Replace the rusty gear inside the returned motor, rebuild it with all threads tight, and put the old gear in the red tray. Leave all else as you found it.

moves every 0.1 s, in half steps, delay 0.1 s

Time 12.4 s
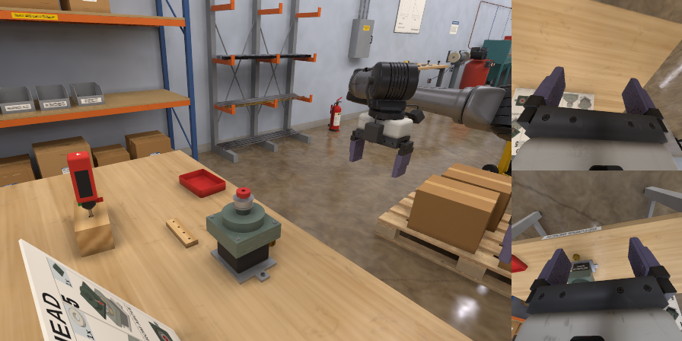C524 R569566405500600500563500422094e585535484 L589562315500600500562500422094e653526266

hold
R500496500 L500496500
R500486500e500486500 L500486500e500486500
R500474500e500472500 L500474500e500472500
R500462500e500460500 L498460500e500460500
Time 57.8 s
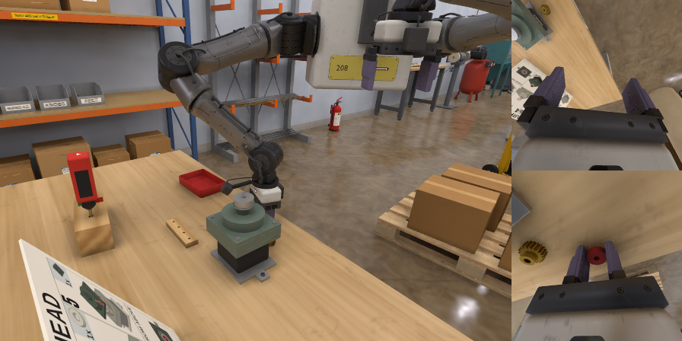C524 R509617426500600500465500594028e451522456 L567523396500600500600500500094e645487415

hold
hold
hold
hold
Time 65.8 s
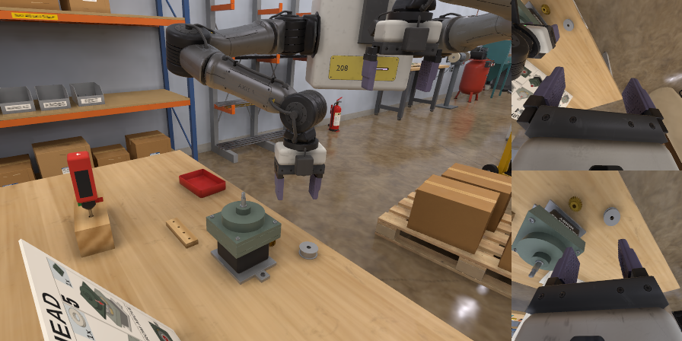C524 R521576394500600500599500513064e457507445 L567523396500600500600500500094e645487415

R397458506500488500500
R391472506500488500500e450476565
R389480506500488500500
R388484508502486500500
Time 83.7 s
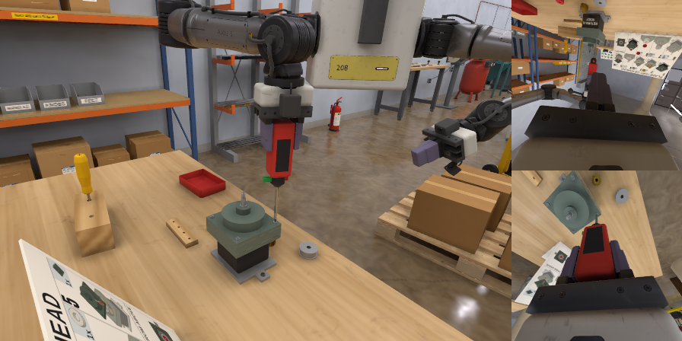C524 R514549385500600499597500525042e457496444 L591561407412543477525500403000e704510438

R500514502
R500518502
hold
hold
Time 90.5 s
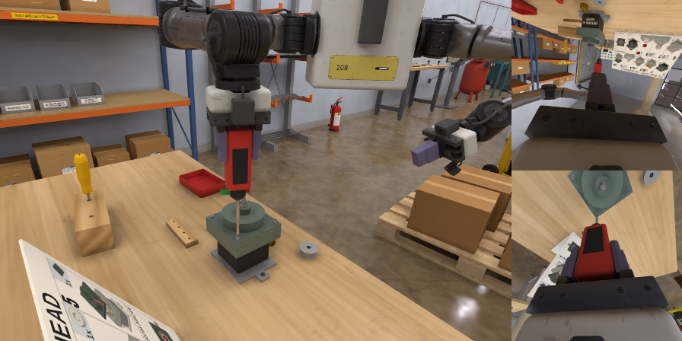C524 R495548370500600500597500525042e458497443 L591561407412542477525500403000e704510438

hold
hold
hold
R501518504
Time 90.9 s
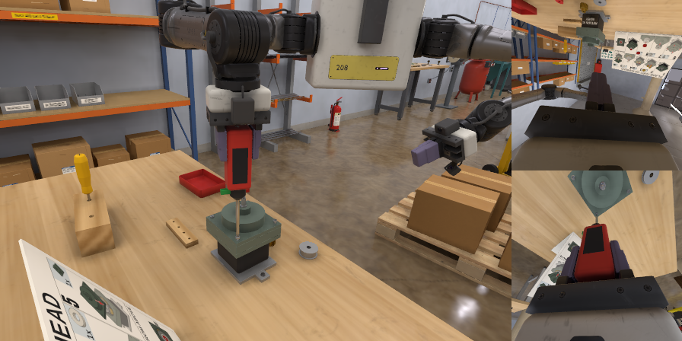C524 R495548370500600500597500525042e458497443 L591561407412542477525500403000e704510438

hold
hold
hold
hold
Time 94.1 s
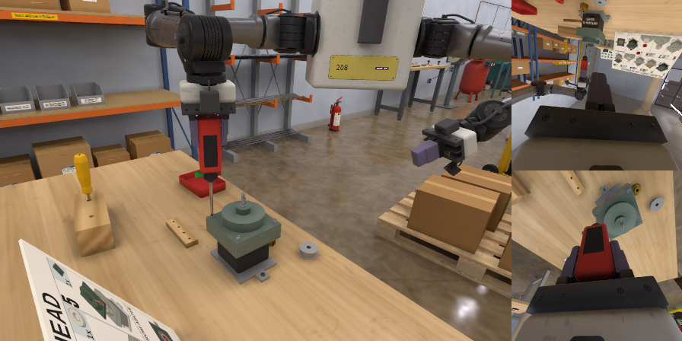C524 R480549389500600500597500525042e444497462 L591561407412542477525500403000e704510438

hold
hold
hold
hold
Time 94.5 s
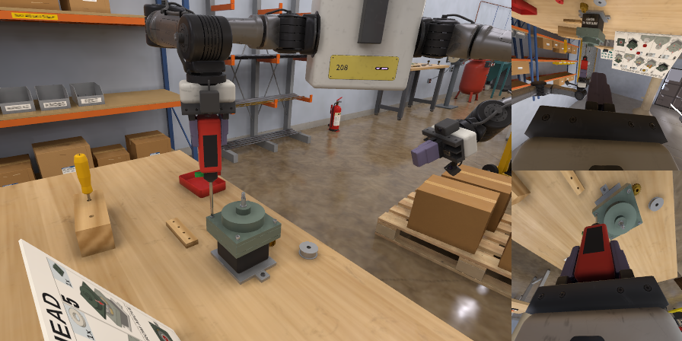C524 R480549389500600500597500525042e444497462 L591562407412542477525500403000e704510438

hold
hold
hold
R502518502
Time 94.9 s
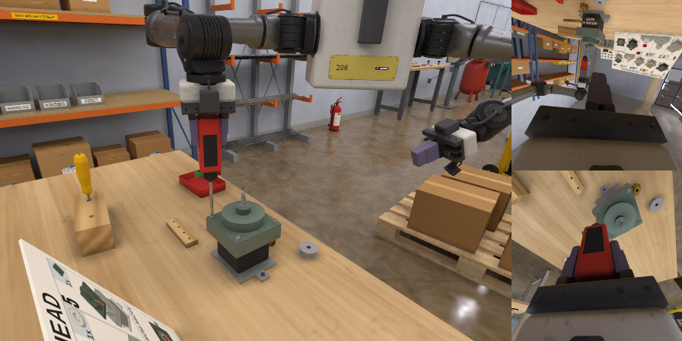C524 R480549389500600500597500525042e444497462 L591562407412542477525500403000e704510438

hold
hold
hold
hold
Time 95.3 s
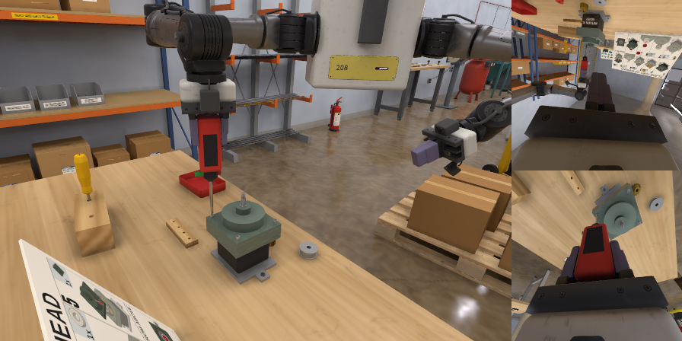C524 R480549389500600500597500525042e444497462 L591562407412542477525500403000e704510438

R499518504
hold
hold
hold
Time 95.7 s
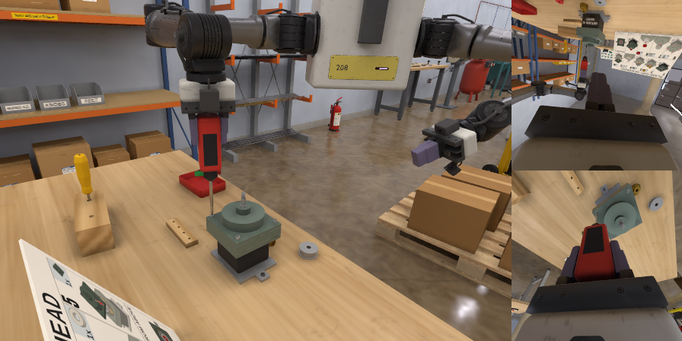C524 R480548389500600500597500525042e444497462 L591562407412542477525500403000e704510438

hold
R502518502
hold
hold
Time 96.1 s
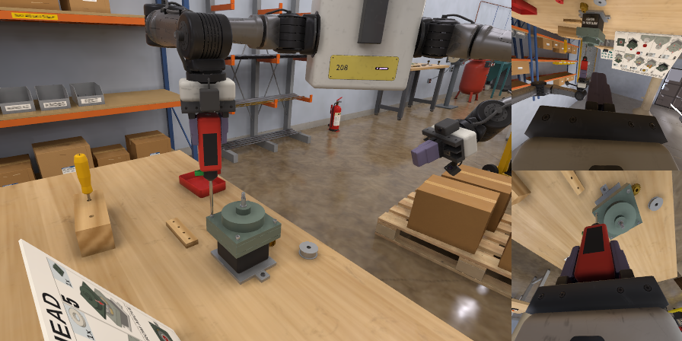C524 R480548389500600500597500525042e444497462 L591562407412542477525500403000e704510438

hold
hold
hold
hold
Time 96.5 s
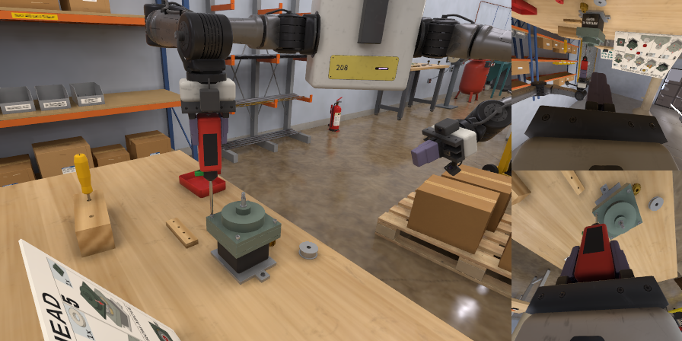C524 R480548389500600500597500525042e444497462 L591561407412542477525500403000e704510438

hold
hold
R501516504
R501508504
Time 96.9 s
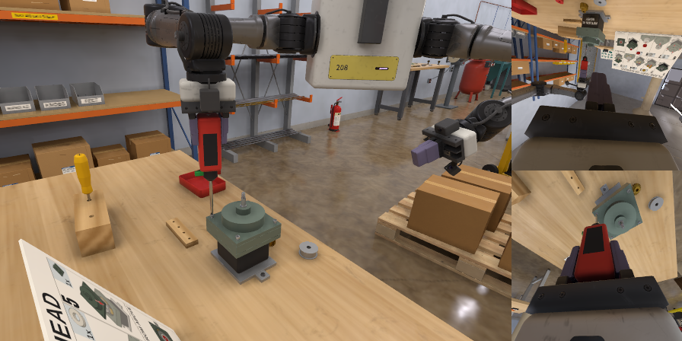C524 R480548389500600500597500525042e444497462 L591561407412542477525500403000e704510438

R499502504
R500500502
hold
hold
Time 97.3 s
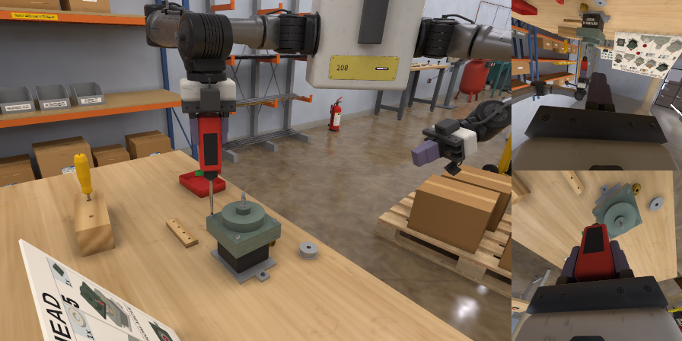C524 R480548389500600499597500525042e443497462 L591562407412543477525500403000e704510438

hold
R500486500
R494472501
R473462505500502500500
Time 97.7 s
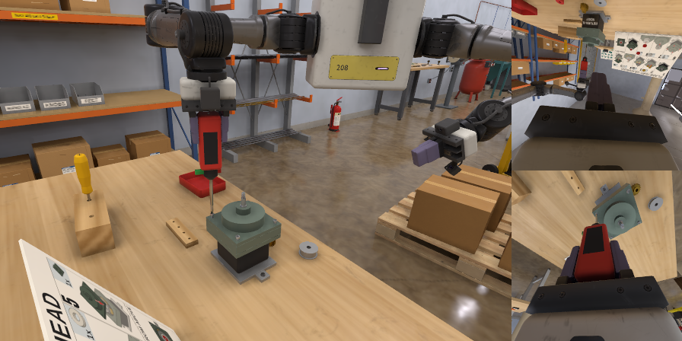C524 R480546389500600500597500525042e443496463 L591561407412543477525500403000e704510438

R447464508500504500500
R422478513500506500500
R403496517500508500500
R392510519500510500500e481502545
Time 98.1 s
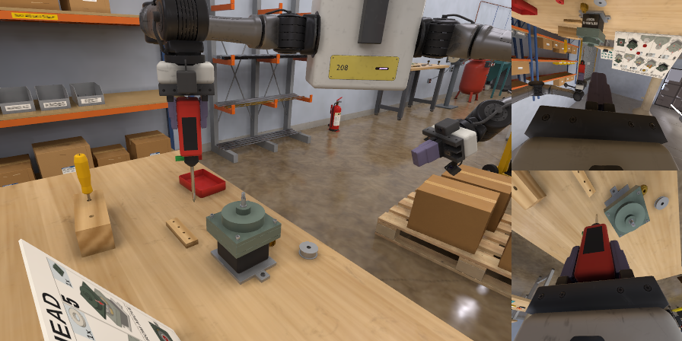C524 R465542392500600500598500521042e440496470 L591561407412543477525500403000e704510438

R390516519500512500500e484500540
R392516517500512500500
R392516519500512502500
R392518519500512502500
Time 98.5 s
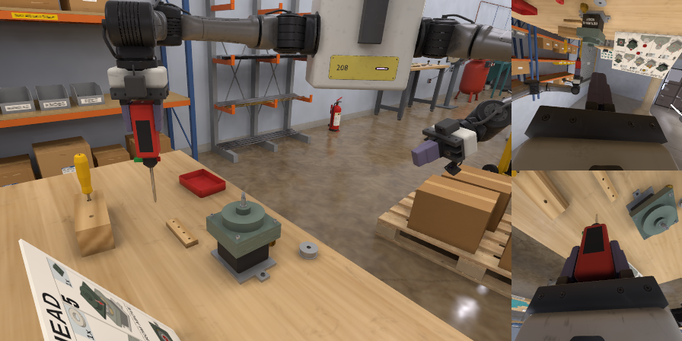C524 R442545395500600500599500513042e437497477 L591562407412543477525500403000e704510438

R390518519500512500500
R392518517500510500500
R392518517500510502500
R401522517500508502500
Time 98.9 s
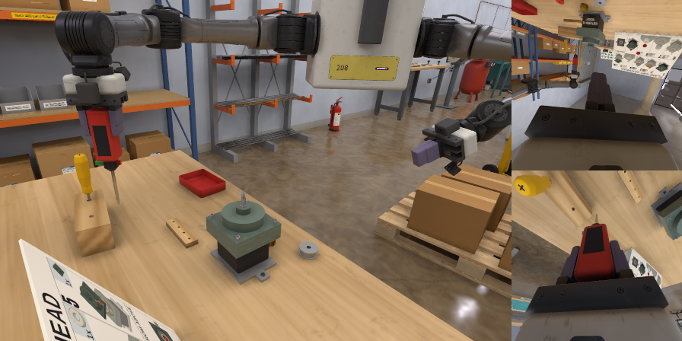C524 R420549399500600500600500505042e436499479 L591561407412543477525500403000e704510438

R414526513500506500500
R444528507500504500500
R471524502
R492516500
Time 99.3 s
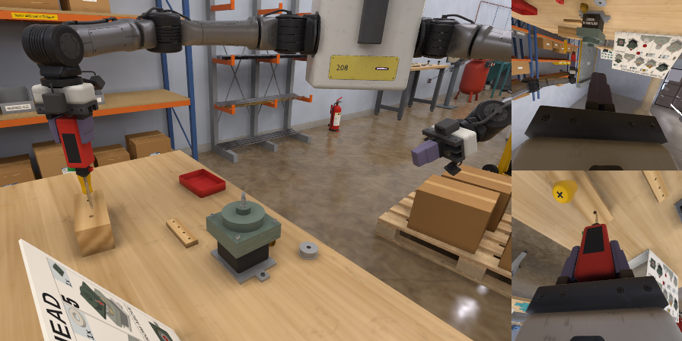C524 R407555401500600500600500502042e437501477 L591562407412543477525500403000e704510438

hold
hold
hold
hold
R500506500
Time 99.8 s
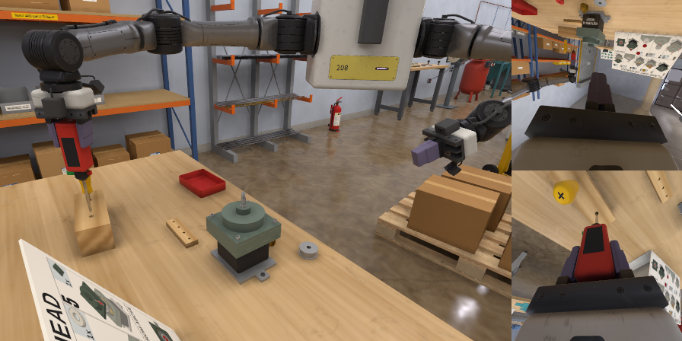C524 R407556401500600500600500502042e437501477 L591562407412543477525500403000e704510438

R500514500
R500524500e500500498
R500530500
R498542500
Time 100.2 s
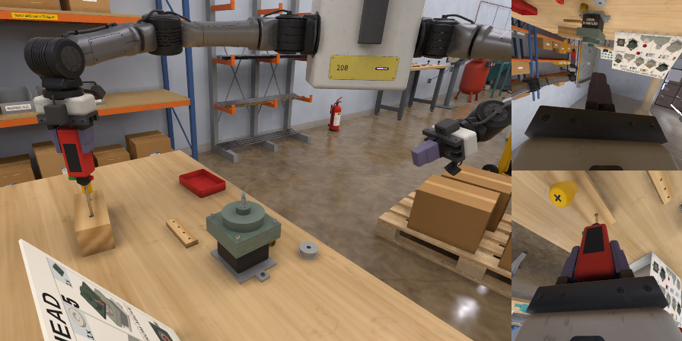C524 R407560401500600500600500502042e437501476 L591562407412543477525500403000e704510438

R500554500
R500556500
R500548500
R500532500
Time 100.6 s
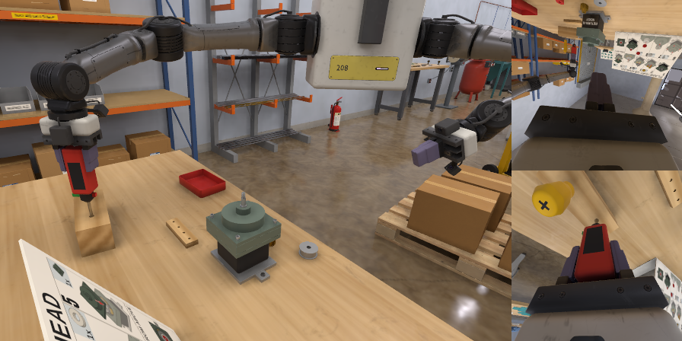C524 R407572401500600499600500502042e438505474 L591562407412543477525500403000e704510438

R500516500
R498504500
R498500500
hold
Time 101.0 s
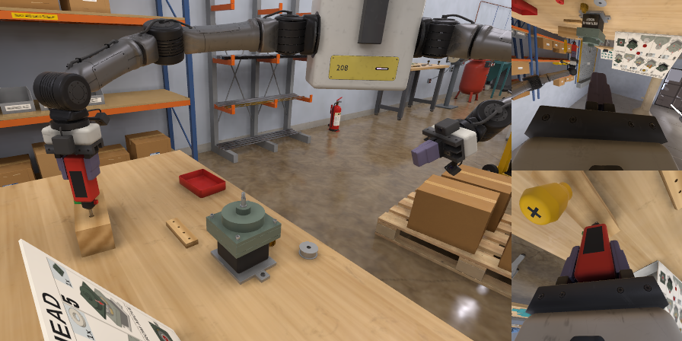C524 R407575401500600500600500502042e438506473 L591562407412543477525500403000e704510438

hold
R500502500500500500519
hold
hold
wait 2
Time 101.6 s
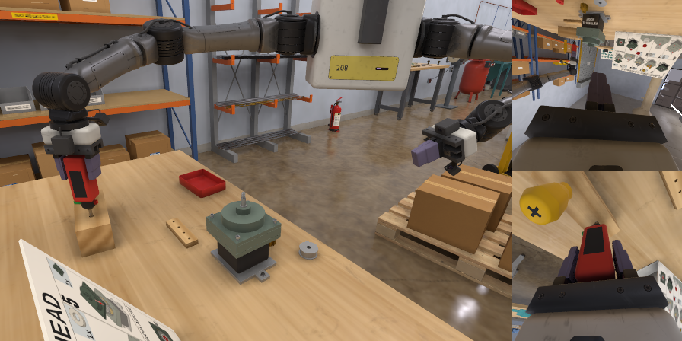C524 R407575401500600500600500502057e438506473 L591562407412543477525500403000e704510438

hold
R500490500
R500478500
R500454500498500502483
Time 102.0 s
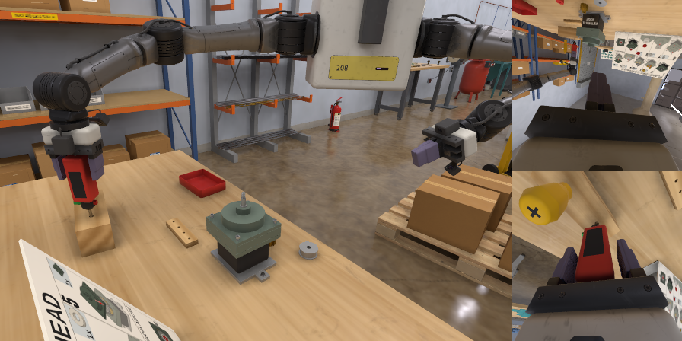C524 R407574401500600500600500502061e438506474 L591562407412543477525500403000e704510438

R502428498
R515412497500500500500
R534410493e493470517
R559430492e493476515
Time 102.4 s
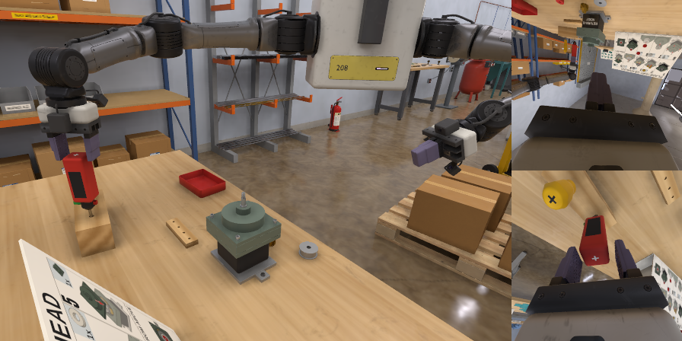C524 R409559401500600499600500502046e436501478 L591562407412543477525500403000e704510438

R584456486e498486512
R601486486e501496504
R608508483e503500496
R608522483e505502487
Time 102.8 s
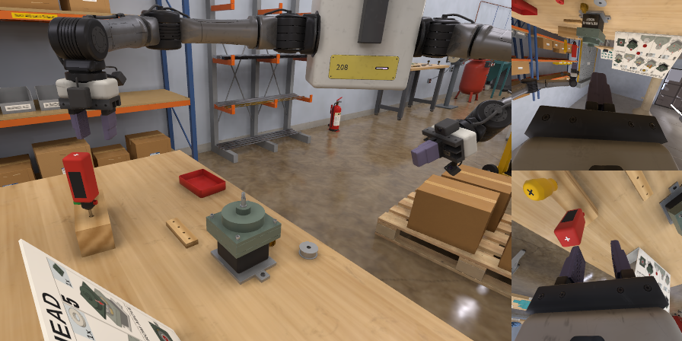C524 R426551398499600499600501502044e436499479 L591562407412543477525500403000e704510438

R610526481e506502479
R610526481
R608528481
R608528483
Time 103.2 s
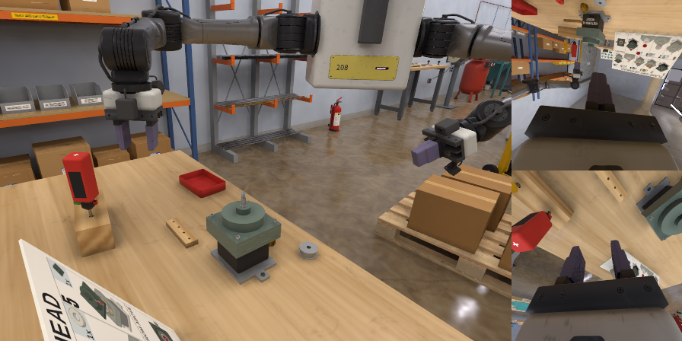C524 R449556394499600499600501502044e438500474 L591562407412543477525500403000e704510438

R608526483
R608526483e520502451
R608528483
R606532483502500498500
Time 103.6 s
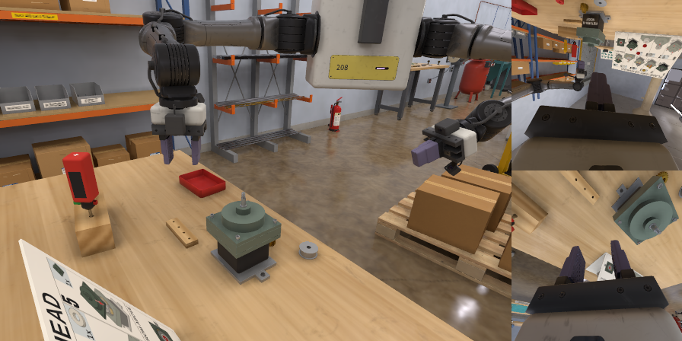C524 R471562391499600499600501502044e442501465 L591562407412543477525500403000e704510438

R603540484
R593554484
R576570487
R553574492e528528465
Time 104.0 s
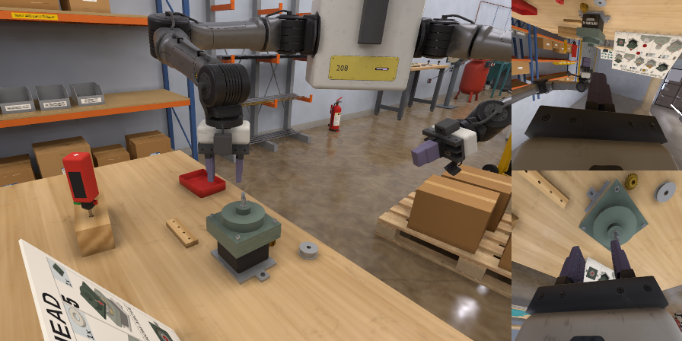C524 R491571388500600500600500502044e449506453 L591562407412543477525500403000e704510438

R527568497e518524479
R509550498e510518490
R500534500e505510495
R500518500e502508498
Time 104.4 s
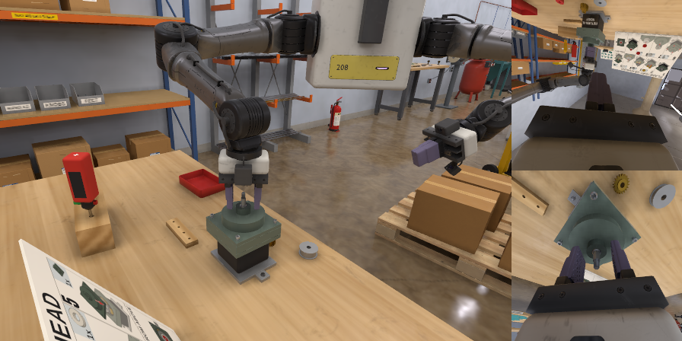C524 R497584387500600501600500502044e453510450 L591562407412543477525500403000e704510438

Re500500500
hold
hold
R500500500500500500460
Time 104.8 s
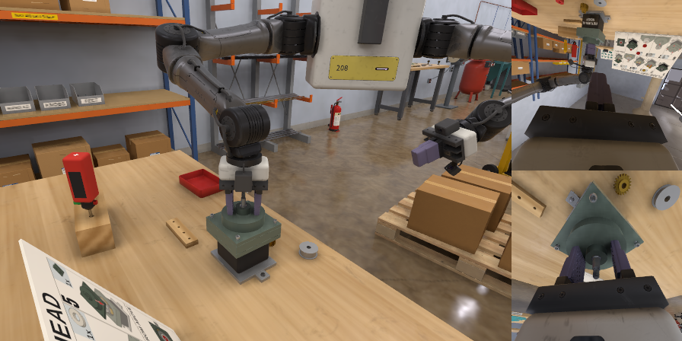C524 R497585387500600500600500502044e453510450 L591562407412543477525500403000e704510438

R500500500500500500460
R500500500500500500460
hold
hold
R498500500500500500464
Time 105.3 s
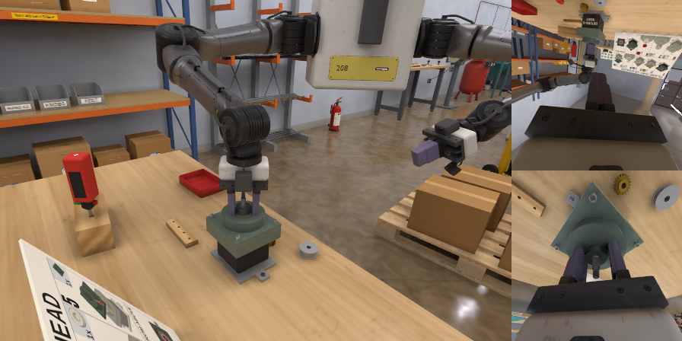C524 R497585387500600500600500502031e453510450 L591562407412543477525500403000e704510438

hold
hold
hold
R500500500
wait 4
R500488500
R500470500
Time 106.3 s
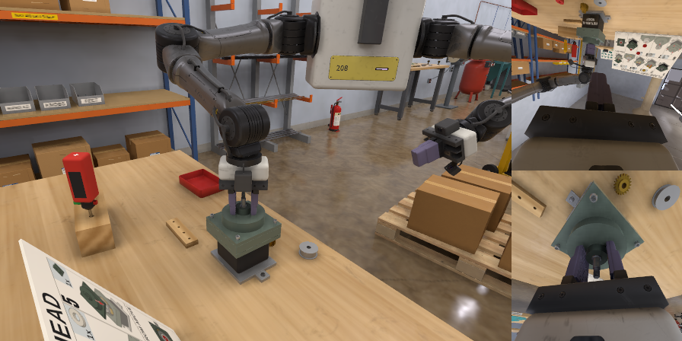C524 R497585387500600500600500502031e453510450 L591562407412543477525500403000e704510438

R500440498
R500416498
R500398500
R497396504
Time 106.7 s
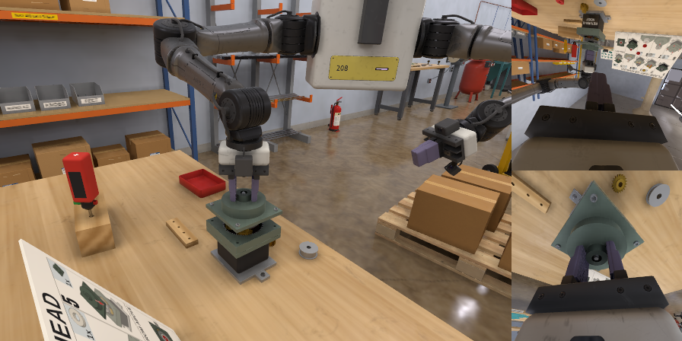C524 R497575387500600500600500502031e451506451 L591562407412543477525500403000e704510438

R491412513
R485440525e478476528
R474480546e469488543
R467514563e463500560
